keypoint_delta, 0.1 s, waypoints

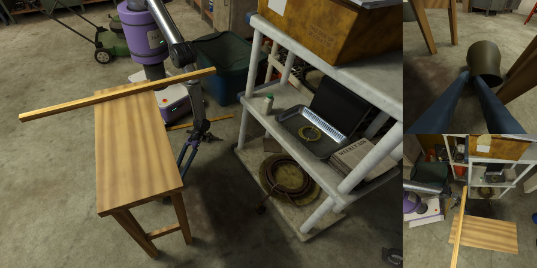R -215 1280 708, -44 65 -62, -81 0 58, 6. Camera 1351, -3 76 65, 100 4 0

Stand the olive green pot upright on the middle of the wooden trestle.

R499500500497500502505500496
